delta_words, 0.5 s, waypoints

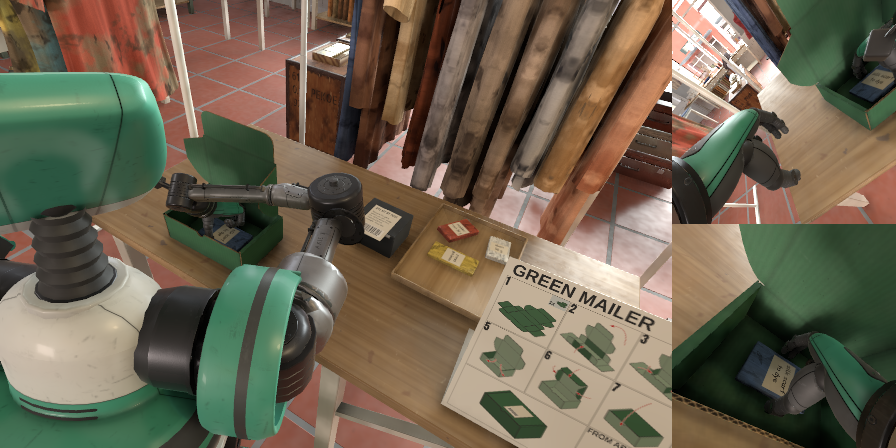R -231 692 731, 1 100 1, 51 -1 86, 79, tips 14 -1 124, 24 94 125, 6 94 126, -10 40 66, -21 40 59. L -488 574 798, 8 99 11, -64 14 -76, 59, tips 14 -9 124, 24 -84 125, 6 -84 125, -9 -40 66, -22 -39 60. Base. Camera 714, 5 66 75, 100 -7 0

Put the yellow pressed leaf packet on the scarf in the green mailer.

R right 1 up 60 near 3 cw 1t500500500i500499500m500499500r500500500l500500501 L right 1 cw 1 open 1t500500500i500501500m500500500l500500500 B500500500
